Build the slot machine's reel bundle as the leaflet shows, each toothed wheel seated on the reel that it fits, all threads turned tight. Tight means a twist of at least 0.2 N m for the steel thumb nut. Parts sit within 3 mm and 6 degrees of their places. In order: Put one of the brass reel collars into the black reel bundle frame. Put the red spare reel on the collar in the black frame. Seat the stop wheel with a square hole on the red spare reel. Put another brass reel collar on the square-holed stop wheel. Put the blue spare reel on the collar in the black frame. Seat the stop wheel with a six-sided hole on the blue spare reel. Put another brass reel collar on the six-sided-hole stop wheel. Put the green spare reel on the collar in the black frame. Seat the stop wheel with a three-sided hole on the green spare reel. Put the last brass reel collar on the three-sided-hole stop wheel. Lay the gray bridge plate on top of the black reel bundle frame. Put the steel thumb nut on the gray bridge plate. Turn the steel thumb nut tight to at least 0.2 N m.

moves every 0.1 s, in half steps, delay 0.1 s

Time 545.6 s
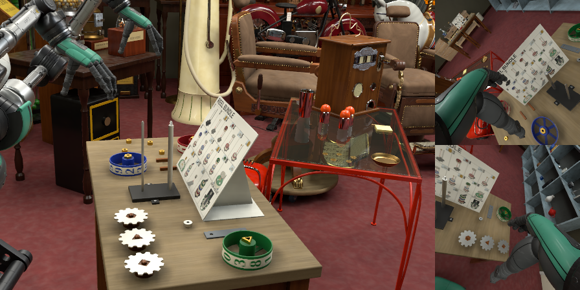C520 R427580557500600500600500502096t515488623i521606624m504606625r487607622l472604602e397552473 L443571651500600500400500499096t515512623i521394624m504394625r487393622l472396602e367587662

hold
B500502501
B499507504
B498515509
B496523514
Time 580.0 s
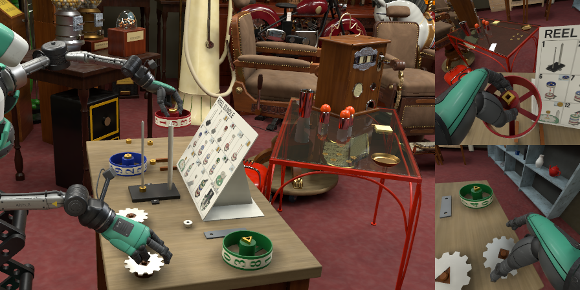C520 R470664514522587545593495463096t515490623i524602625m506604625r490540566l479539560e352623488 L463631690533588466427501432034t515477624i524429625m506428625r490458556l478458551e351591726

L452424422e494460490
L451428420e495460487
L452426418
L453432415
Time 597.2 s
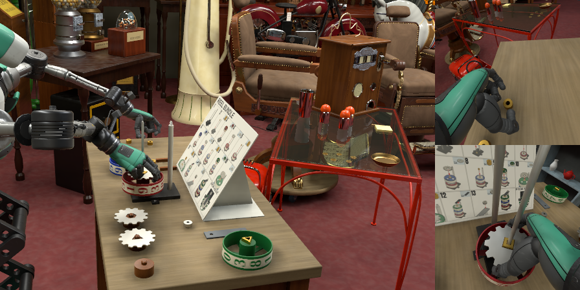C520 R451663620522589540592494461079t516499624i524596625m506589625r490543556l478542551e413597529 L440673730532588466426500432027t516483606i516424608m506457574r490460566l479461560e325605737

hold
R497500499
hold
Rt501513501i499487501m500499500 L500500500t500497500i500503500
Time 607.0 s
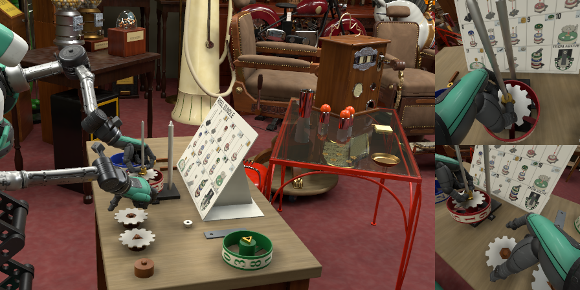C520 R450663572476587544584495555096t516490624i523599626m506604625r490540566l478539559e372613491 L450661617533589469427503432008t519470607i519439608m506455563r490458556l478458551e381590687

hold
L503500501
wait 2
Lt498496497r500499500
L500500500
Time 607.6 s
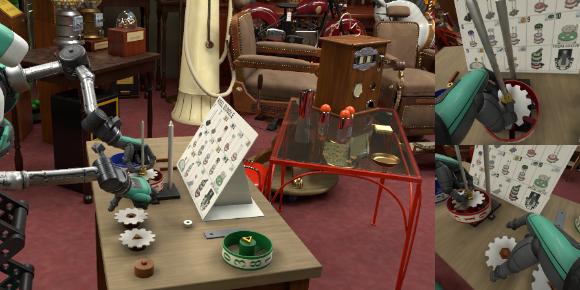C520 R450663572476587544584495555096t516490624i523599626m506604625r490540566l478539559e372613491 L450661617532589469427503432008t519470607i519439608m506455563r490458556l478458551e381590687

hold
hold
hold
hold
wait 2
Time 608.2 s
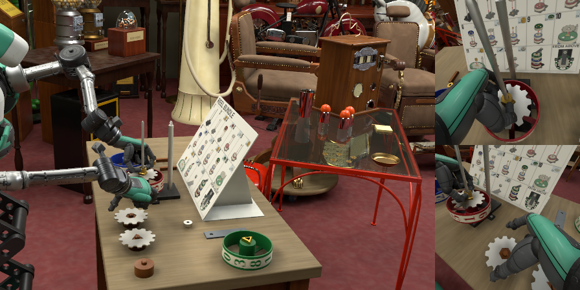C520 R450663572476587544584495555096t516490624i523599626m506604625r490540566l478539559e372613491 L450661617532589469427503432008t518470607i519439608m506455563r490457556l478458551e381590687

hold
Li501507497
L501502502t499499499i500503499
L503506501t500501500i500499500
Lt500502500
Lt500502500i500498500
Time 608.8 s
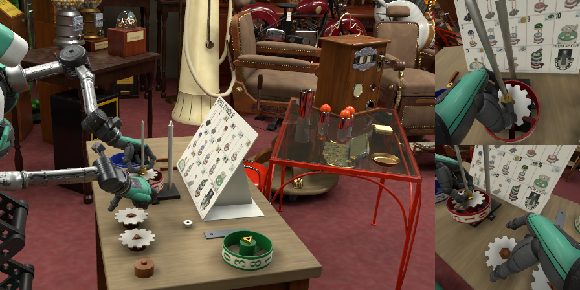C520 R450663572476587544584495555096t516490624i523599626m506604625r490540566l478539559e372613491 L451661617532589469427503432009t519471606i518438608m506455563r490457556l478458551e381590687

Lt500503501i500497500
Lt499506501i499494500m500500501r500500501l500500501
Lt498509502i499493500m500501505r500503503l500502504
L500502500m500500506r500503504l500501503
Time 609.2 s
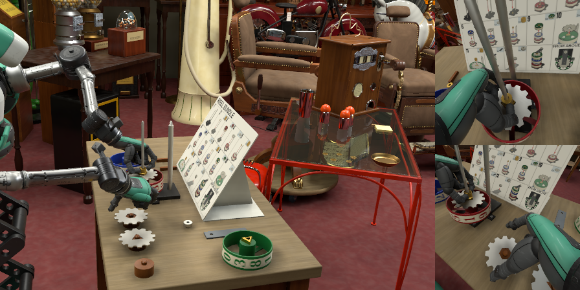C520 R450663572476587544584495555096t516490624i523599626m506604625r490540566l478539559e372613491 L451661617532589469427503432017t518476607i518432608m506456564r490458557l478459552e381591687

Lt498503500m500500506r500500504l501502505
Lt499498499m500500506r500500503l500500503
Lt500497499m500501505l500500503
Lr500500502l500500502
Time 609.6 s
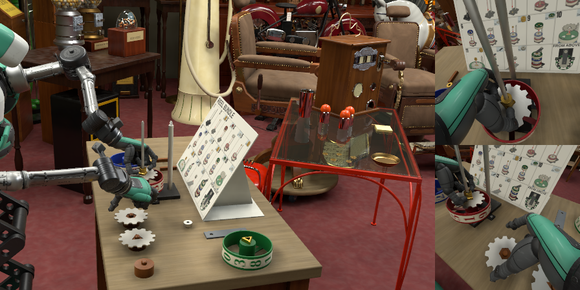C520 R450663572476587544584495555096t516490624i523599626m506604625r490540566l478539559e372613491 L451662617532589469427503432020t516478607i517430608m506456572r490459562l478460557e381591687

Lr500500502
L498498501r500500502
L491490510r500500502l501500501
L480482521r500500502
L465470537
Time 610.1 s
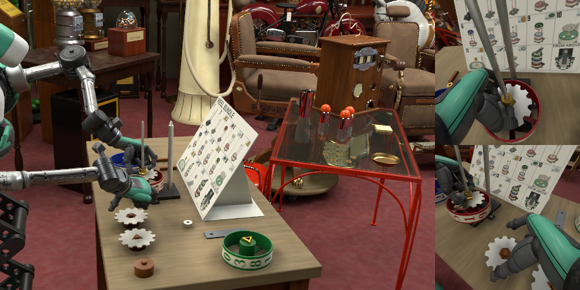C520 R450663572476587544584495555096t516490624i523599626m506604625r490540566l478539559e372613491 L450660618532589469427503432018t517477607i517430608m506457574r490459564l479460558e380589690

L452464552r500501501l500501501e463466558
L448466558
L452472552
L462482539
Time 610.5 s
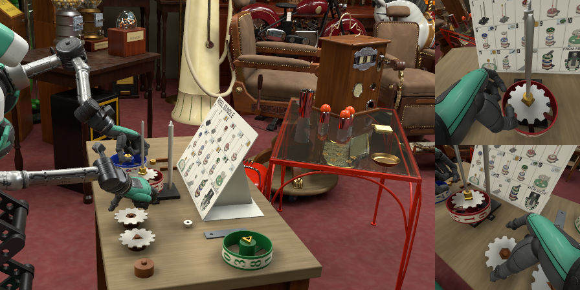C520 R450663572476587544584495555096t516490624i523599626m506604625r490540566l478539559e372612491 L440654628533589469427503432018t517477607i517430608m506457574r490460566l479461559e372584701

L476488527
L488494513
hold
hold
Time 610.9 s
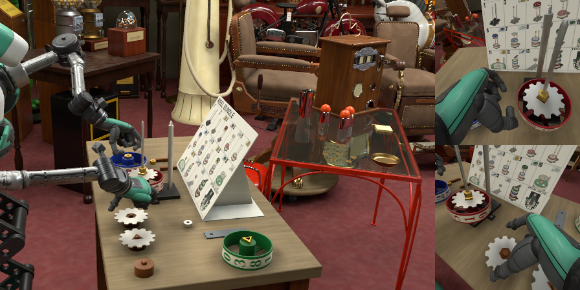C520 R450663572476587544584495555096t516490624i523599626m506604625r490540566l478539559e372612491 L436652633532589469427503432018t517477607i517430608m506457574r490460566l479461560e369583705

hold
Li499499501m500500501
L498500501t501504507i499493509m499499510
Lt501516516i501480516m499492530
Lt500527516i503471514m499465546
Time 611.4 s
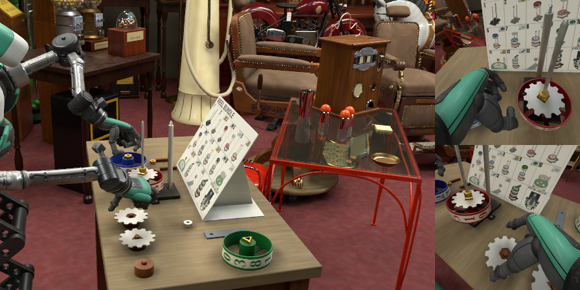C520 R450663572476587544584495555096t516490624i523599626m506604625r490540566l478539559e372612491 L436652633532589469427503432028t518482614i516421618m505457586r490460566l479461560e369583705

Lt499528509i504473506m501445539
Lt498519502i506486501m501450521
Lt498509499i505495499m501468504
Lt499504499m501486500
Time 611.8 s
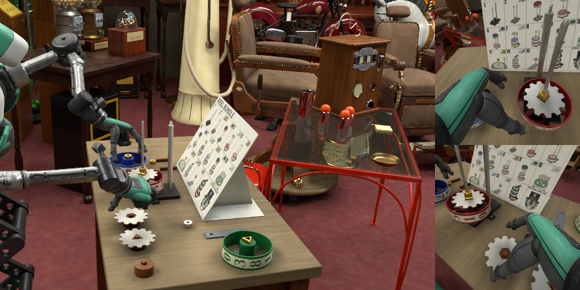C520 R450663572476587544584495555096t516490624i523599626m506604625r490540566l478539559e372612491 L436652633532589469427503432096t516510624i523395625m506400626r490460566l479461560e369583705

Lt499502499
Li500497499
Lm500499500
hold
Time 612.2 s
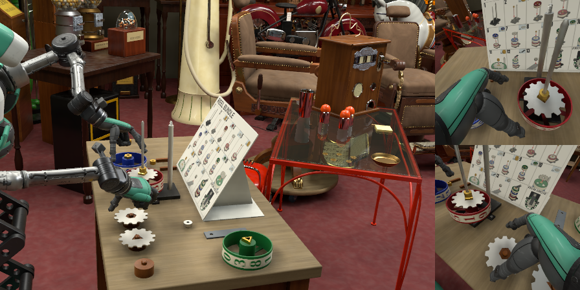C520 R450663572476587544584495555096t516490624i523599626m506604625r490540566l478539559e372612491 L436652633532589469427503432096t515512623i524396625m507394625r490460566l479461560e369583705

hold
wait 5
L498502516t500496502i500502501m500501500
L493506537t500487502i500507501m500507500e479500528
L487510565498500501500t500483502i500512501m500512500e460504550
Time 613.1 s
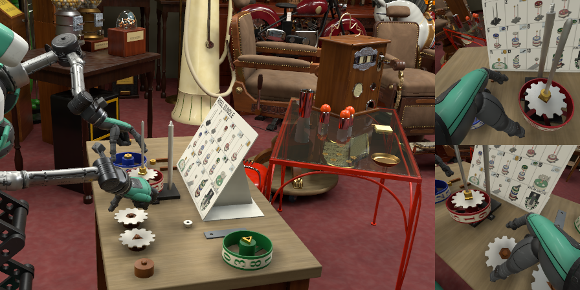C520 R450663572476587544584495555096t516490624i523599626m506604625r490540566l478539559e372612491 L435652636532589469427503432096t515508624i523398626m507396625r490460566l479461560e368583708

L485512586i500511500m500511500e443510568
L482516600496500501500t500491500i500510500m500512500e429516576
L482518602496500500500t500498500i500508500m500511500e423522572
L482514591t500496500i500503500m500505500e427520559
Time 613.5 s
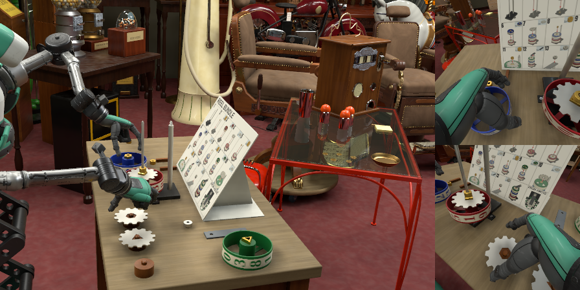C520 R450663572476587544584495555096t516490624i523599626m506604625r490540566l478539559e372613491 L432655655532589467427501432066t515493625i523412626m507411626r490460566l479461560e354586722

L485514575498500501500i500503500m500504500
L489506554t500499500i500499500m500501500
L493508535t500495500i500502500m500504500r500499499l500500499
L496504517t500499500m500501500r500500501l501500500
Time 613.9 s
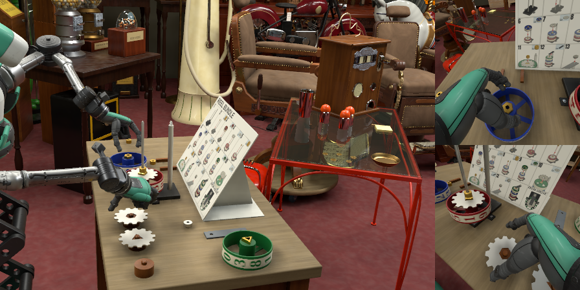C520 R450663572476587544584495555096t516490624i523599626m506604625r490540566l478539559e372613491 L430657667532588466427500432061t515491625i523414626m507415626r490460565l479461559e344590729

Lt500497500m500503500r499500500
L500500500t500502500m500499500r500500501l500500501
Lt500498499m500502499l500499500
L500502500t500500499i500501500m500501500l500499500
L496516500t500498500m500502500l500500499
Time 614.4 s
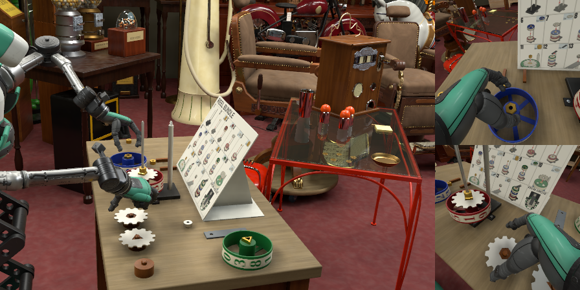C520 R450663572476587544584495555096t516490624i523599626m506604625r490540566l478539559e372613491 L430658667532588466427500432057t515488624i523416626m506417625r490460566l479460560e343590730

L491532499t500491499i500506499m500506499r500500498l500500498
L491548499t500501500i500502499m499500500r499500500l500501500e511518500
L496554500t500502500m500499500e518516497
L500546500i500498500r500500501e513522499
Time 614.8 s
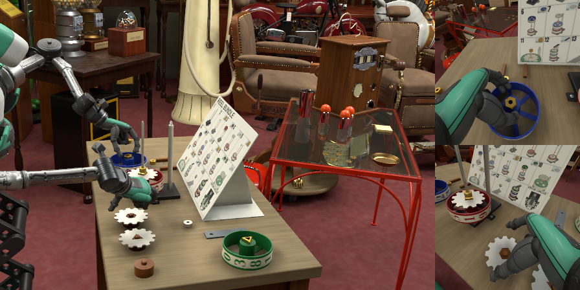C520 R450663572476587544584495555096t516490624i523599626m506604625r490540566l478539559e372613491 L428667667532588466427500432053t515487624i523419625m506419625r490460566l478461559e345593729

L500530500e507522501
L499514503e500518504
Le499510503
hold
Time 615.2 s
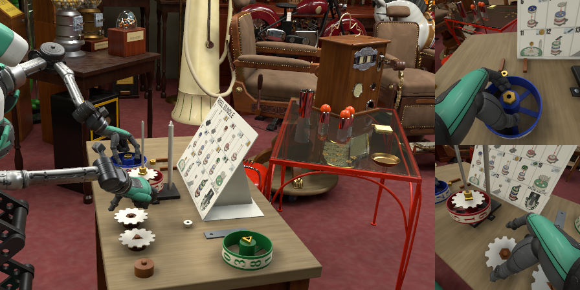C520 R450663572476587544584495555096t516490624i523599626m506604625r490540566l478539559e372613491 L428671668532588466427500432055t515488624i523418625m506418625r490460566l478461559e346597730

L502496499t500497500i500503500m500503500
Lt500491500i500508500m500508500
Lt500487500i500512500m500512500
Lt500496500i500505500m500504500
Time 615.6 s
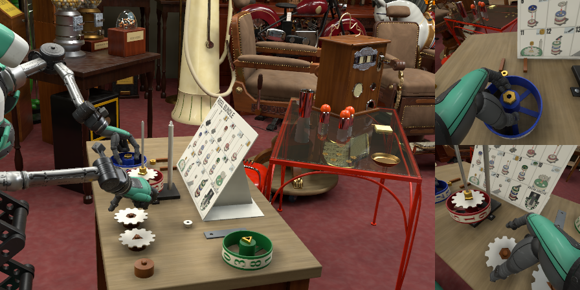C520 R450663572476587544584495555096t516490624i523599626m506604625r490540566l478539559e372613491 L428671667532588466427500432041t515481625i523425625m506425625r490460566l478461559e346597730

Lt500494499i500503500m500503499r500500499
Lt501485497i499506499m500506498r500500497l501499498
Lt502475494i499511498m499511497
Lt502476494m499511497r500500497l501499497
Lt502475493i499513497m499513496r500500497
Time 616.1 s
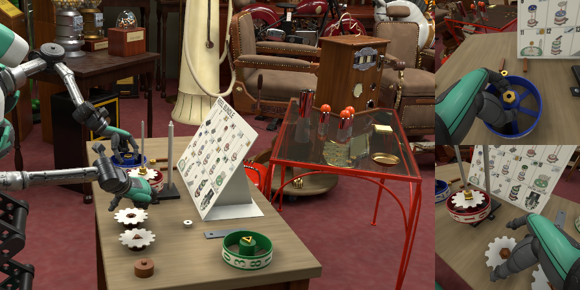C520 R450663572476587544584495555096t516490624i523599626m506604625r490540566l478539559e372613491 L428671667532588466427500432034t515477624i523428625m506427625r490460563l479460557e346597730

Lm500514496r500500497l500500498
Li499513497r500500497l500500498
Lr500500497l500500498
hold
L500496500r500499497l500499498
L500482500
L499462498
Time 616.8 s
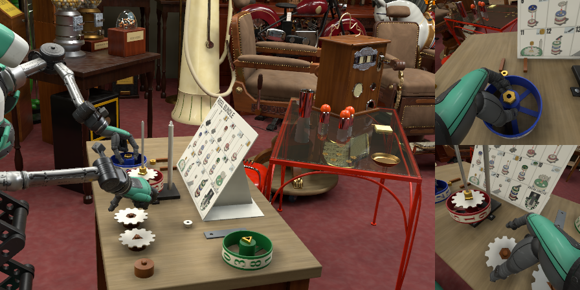C520 R450663572476587544584495555096t516490624i523599626m506604625r490540566l478539559e372613491 L428670667532588466427500432034t515477624i524429625m506428625r490459558l479460553e346597730

L502434488r499499499l500499498e492468497
Re500498500 L504410477e496454491
L506394465e503446481
L505396459r500498499e507454480
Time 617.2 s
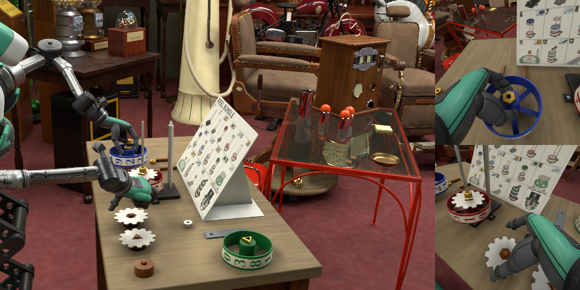C520 R450663572476587544584495555096t516490624i523599626m506604625r490540566l478539559e372613491 L429656665532588466427500432034t515477624i524429625m506428625r490458556l478458551e345589728

L510388455e509448475
L510390455500500500500e513448469
L510390451e516446464
L512396448e519450460
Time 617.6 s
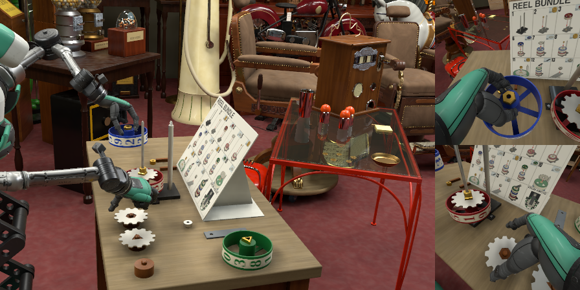C520 R450663572476587544584495555096t516490624i523599626m506604625r490540566l478539559e372613491 L431635656532589466427501432034t515477624i524429625m506428625r490457556l478458551e347579722

L513400441501500497500e523452454
L515404436e527454448
L518414426e534456439
L520424421e535460432
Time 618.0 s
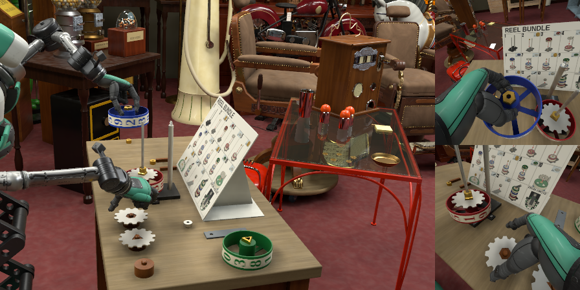C520 R450663572476587544584495555096t516490624i523599626m506604625r490540566l478539559e372613491 L434615644533588467427502432034t515477624i524429625m506428625r490457556l478458551e353569712

L521444423e535468432
L520464432e534480439
L516480448e525486454
L510492466
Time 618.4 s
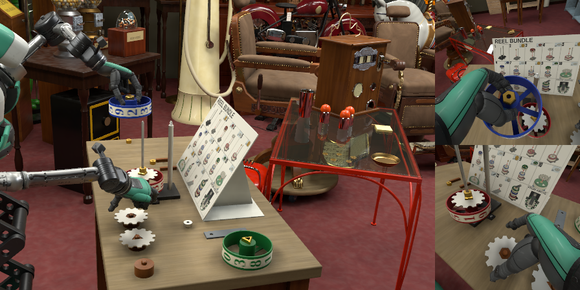C520 R450663572476587544584495555096t516490624i523599626m506604625r490540566l478539559e372613491 L439605629533589467427502432034t515477624i524429625m506428625r490457556l478458551e360564700

L504496483
hold
hold
L498498501
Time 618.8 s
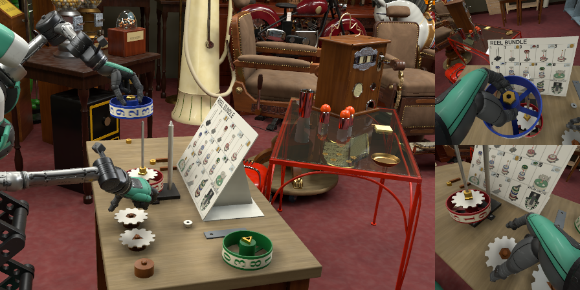C520 R450663572476587544584495555096t516490624i523599626m506604625r490540566l478539559e372613491 L440605625533588467427502432034t515477624i524429625m506428625r490457556l478458551e361564698

L501498497
L513498490
L527500481
L538502470503500501500
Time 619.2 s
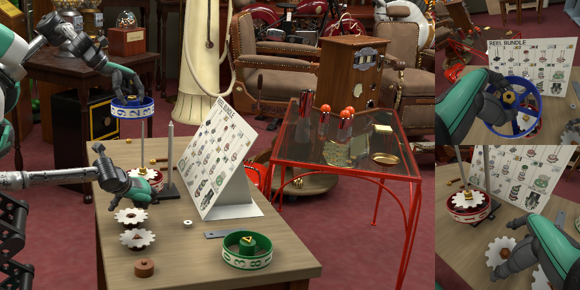C520 R450663572476587544584495555096t516490624i523599626m506604625r490540566l478539559e372613491 L442605624533588467427502432034t515477624i524429625m506428625r490457556l478458551e363564695

L542502466
L536506471
L523512482500500500500
L510518494
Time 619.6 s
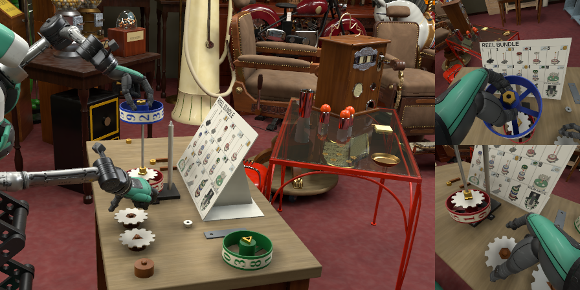C520 R450663572476587544584495555096t516490624i523599626m506604625r490540566l478539559e372613491 L449607618532589468427502432034t515477624i524429625m506428625r490457556l478458551e368566688

L503518501
L498526501e502502499
L498538501
L500566500
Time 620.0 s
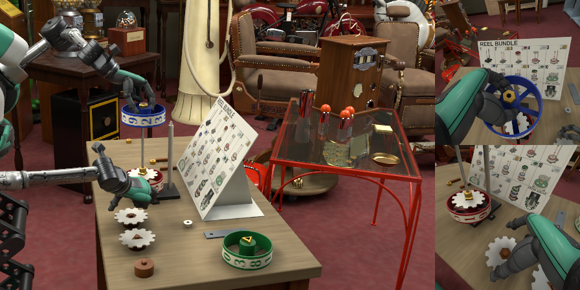C520 R450663572476587544584495555096t516490624i523599626m506604625r490540566l478539559e372613491 L450610618533589468427502432033t517477624i524429625m506428625r490457556l478458551e368566688

L502590499
L504604500e521528498
L501606502e520526496
L499598503
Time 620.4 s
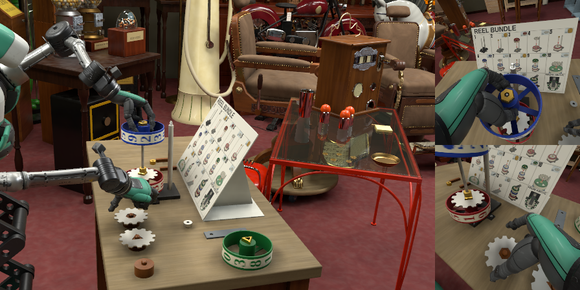C520 R450663572476587544584495555096t516490624i523599626m506604625r490540566l478539559e372613491 L450630617532589468427502432033t516478624i524430625m506429625r490457556l478458551e373572688

L501586502
L501568502
L501548502t501474492m500511496
L501530502
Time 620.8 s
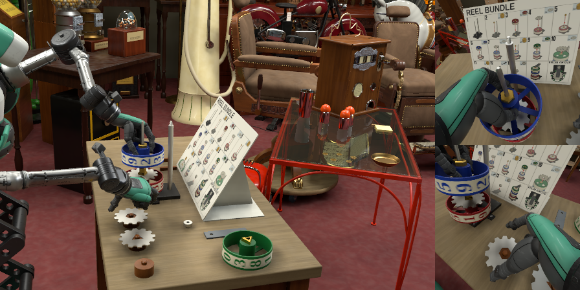C520 R450663572476587544584495555096t516490624i523599626m506604625r490540566l478539559e372613491 L450645617532589468427501432033t516478624i524430625m506429625r490457556l478458551e376578687

L501520502
L501508502
Le498492494
hold
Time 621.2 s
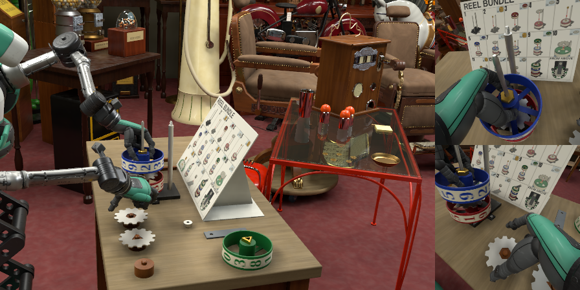C520 R450663572476587544584495555096t516490624i523599626m506604625r490540566l478539559e372613491 L450648617532589468427501432033t516478624i524430625m506429624r490457556l478458551e377579687

hold
R500516500t500499500i501506498m500502500 L501498502t501480495i499508498m500508498
R498534501t500498499 Lt500493499i499503500m500503500
R498548501 Lt500501500i500499500m500499500
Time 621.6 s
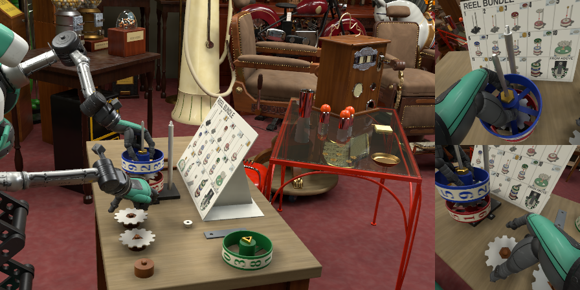C520 R450666572476587544583495555096t515488623i523601626m506606625r490540566l478539559e373613491 L450648617532589468427501432034t515479624i524430625m506428625r490457556l478458551e377578686

R500550500 Lt500501500i500499500m500499500
R500542500i500504499 Lt500501500i500498500m500498500
R497530499t499507502i500499500m500497500 L498494501t500501500i500497500m500498500
R498512501t499512502i500493500m500492500 L498484501t500505500i500494500m500494500r500501501l500501501
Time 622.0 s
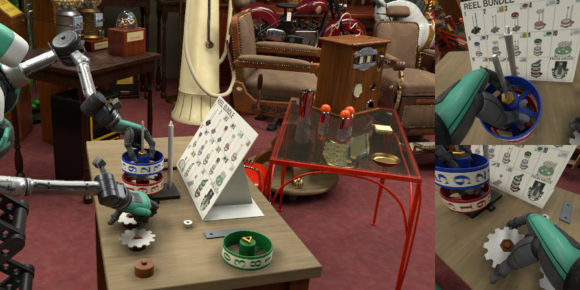C520 R450674572476587544583495555096t516488623i524604625m506605625r490540566l478539559e374612492 L450648618532589468427502432039t515482625i524428625m506426625r490457556l478458551e377578687

R500506500t499504502i500487501m500488500 L497470503t500507499i500492500m500493500r500501502
Ri500493500m500488500 L491456510t500505499m500495500r500502506l500501504
Rt498512504i500498501m500499500r500500499l501500499 L479448523t500502500r500501504
Rt499523504i499495502m500498501r500500497l501500497 L462454550r500501507l501501506
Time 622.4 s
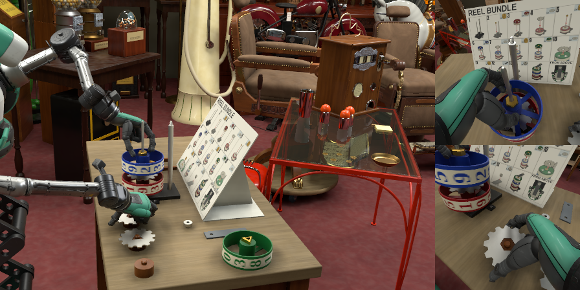C520 R450674572476587544584495555089t517490624i524597625m506593625r490540566l478539559e375612492 L448640620532589468427502432052t515487624i524420625m506420625r490459560l478460554e373575690

R497506499501500502500t498525504i499493502m500498501 L448470575r500501505e446478575
Rt497518503m500497501r500500497 L451492593l501501504e439488585
Ri499487502m500498500r500500497l500500498 L464512603e439504585
Rt498516502m500498500l500500498 L473526605r500500501e439518585
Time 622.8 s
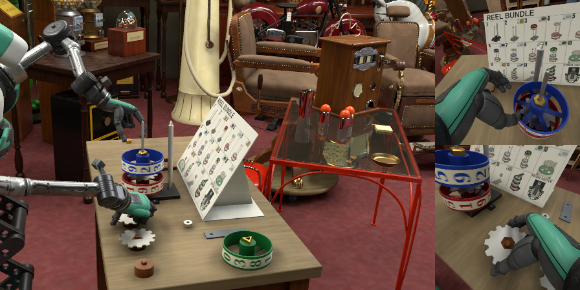C520 R450674572476587544584495555085t517496625i524600625m506593626r490540563l479540556e374613492 L438637637533589468427502432052t515487625i524420625m506420625r490460565l479461559e362573706

Rt498518502i499486502m500497499r500500497l500501498 L476528607e435524580
Rt497519502m500497500r500500497l501501498 L475528605e432530577
Rt497520502i499485502l501501498 L475530605e426534573
Rt497521502m500497500r500501497l500501498 L477534604e425538565
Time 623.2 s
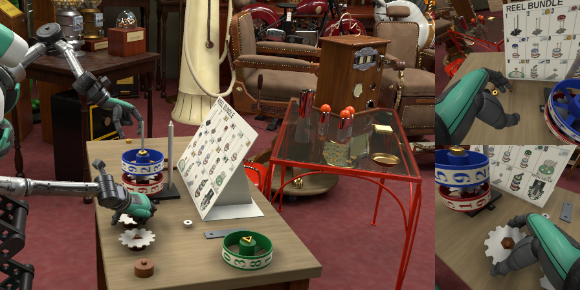C520 R450674572476587544584495555083t517497626i524599626m506592626r490540559l479541554e374612492 L433642659532589467427502432052t515487625i524420625m506420625r490460566l479461559e348579722

Rt498522502i499484502m500496500l500501498 L477538604e422542557
L478538601e419560556
L478540601498500501500e417574550
Rt498521502m500497500r500501499l500500499 L478542601e416584542
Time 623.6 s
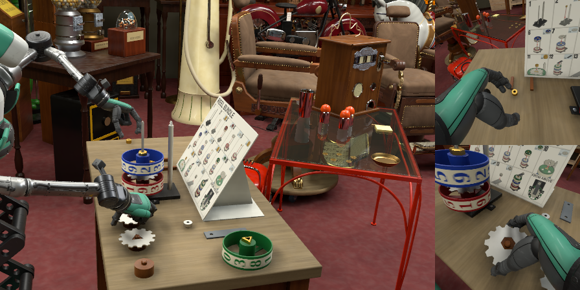C520 R450675572476587544584496555083t517497626i524599626m506591626r490541557l479542552e375613492 L428650679532589467427501432052t515487625i524420625m506420625r490460566l479461559e331591734

L479542603
L478546601
Rr500501499 L480544601
L479544599
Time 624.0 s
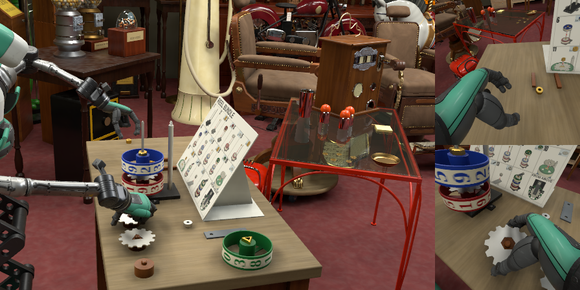C520 R450675572476587544584496555083t516497626i524599626m506591626r490542557l478542551e375613492 L424659700532588466427501432052t515487625i524420625m506420625r490460566l479461559e315603738

L479544599499500503500
L479544599
L482542595
L484536584
